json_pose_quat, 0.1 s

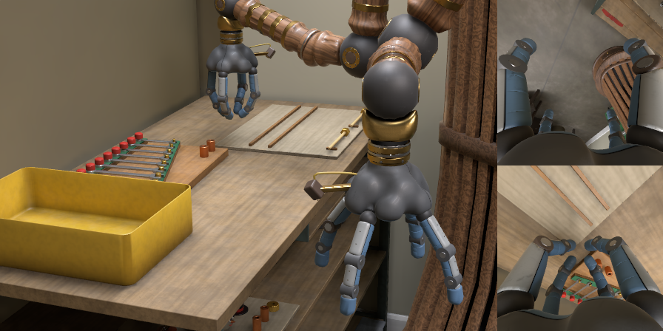R 241 -663 105, 0 -1 -100, 77 64 -1, 31, tips 0 -25 179, 25 0 179, 0 25 179, -25 0 179. L 476 328 105, 0 0 -100, 44 -90 0, 195, tips 0 110 179, 110 0 179, 0 -110 179, -110 0 179. Base. Camera 1157 1236 653, -43 -85 -32, -89 46 -2
{"right": {"position": [0.241, -0.663, 0.105], "rotation": [0.002, 0.422, 0.907, -0.006], "gripper": 0.031, "thumb": [0.000, -0.025, 0.179], "index": [0.025, 0.000, 0.179], "middle": [0.000, 0.025, 0.179], "ring": [-0.025, 0.000, 0.179]}, "left": {"position": [0.476, 0.328, 0.105], "rotation": [0.001, 0.974, 0.227, -0.003], "gripper": 0.195, "thumb": [0.000, 0.110, 0.179], "index": [0.110, 0.000, 0.179], "middle": [0.000, -0.110, 0.179], "ring": [-0.110, 0.000, 0.179]}, "base": [0.000, 0.000, 0.000]}

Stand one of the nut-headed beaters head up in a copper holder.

{"right": {"position": [0.199, -0.647, 0.104], "rotation": [-0.001, 0.365, 0.931, -0.001], "index": [0.025, 0.000, 0.178], "middle": [0.000, 0.025, 0.178]}}
